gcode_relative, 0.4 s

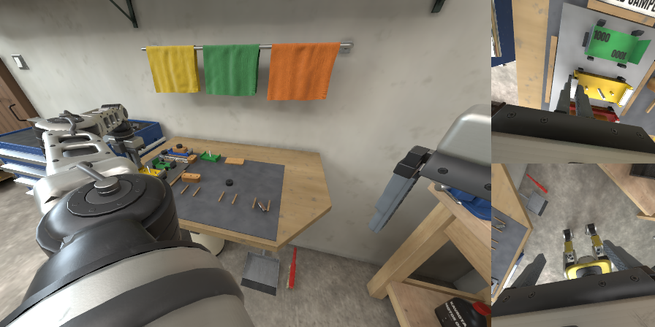R 278 29 281, 0 0 -100, 0 -100 0, 110. L 36 792 64, 0 0 -100, 65 -76 0, 11. Base. Head 56 32. Camera 90 74 429, 47 70 -54, 83 -56 0

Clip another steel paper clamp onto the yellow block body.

T2 G91 G1 X-0.2 Y-0.2 Z-10.6 A0.0 B0.0 C0.0 S0.0
